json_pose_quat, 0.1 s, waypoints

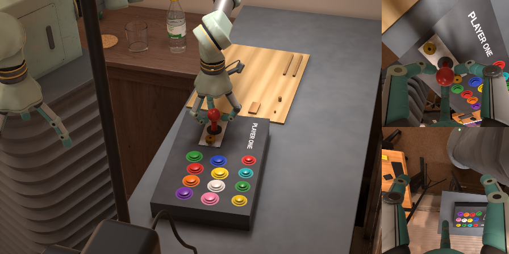R 305 -169 274, 0 0 -100, 0 100 0, 142, tips 0 -82 147, 71 41 147, -71 41 147. L 407 289 100, 0 0 -100, 93 36 0, 38, tips 0 27 133, 23 -14 133, -23 -14 133. Base. Camera 1208 -625 1022, -55 57 -61, 74 67 -5
{"right": {"position": [0.305, -0.169, 0.274], "rotation": [0.002, -0.001, -1.000, 0.000], "gripper": 0.142, "thumb": [0.000, -0.082, 0.147], "index": [0.071, 0.041, 0.147], "middle": [-0.071, 0.041, 0.147]}, "left": {"position": [0.407, 0.289, 0.100], "rotation": [0.001, -0.564, -0.826, 0.001], "gripper": 0.038, "thumb": [0.000, 0.027, 0.133], "index": [0.023, -0.014, 0.133], "middle": [-0.023, -0.014, 0.133]}, "base": [0.000, 0.000, 0.000]}

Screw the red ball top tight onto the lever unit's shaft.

{"left": {"rotation": [0.002, -0.363, -0.932, 0.000], "gripper": 0.037}}
